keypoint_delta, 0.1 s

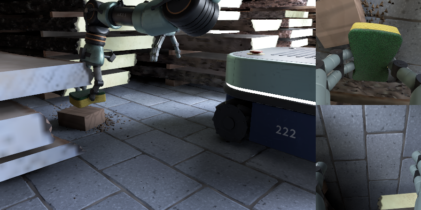R 36 145 1206, 0 100 0, -74 0 -67, 126, tips 0 -75 146, 12 74 147, -12 74 147. L -219 207 823, -22 97 -7, 69 11 -72, 44, tips 0 34 146, 12 -27 147, -12 -27 147. Camera 339, 0 29 96, 100 0 0

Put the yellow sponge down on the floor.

R500500500500500500500500500 L515507469489499510510502489t500495499i500505499m500504499
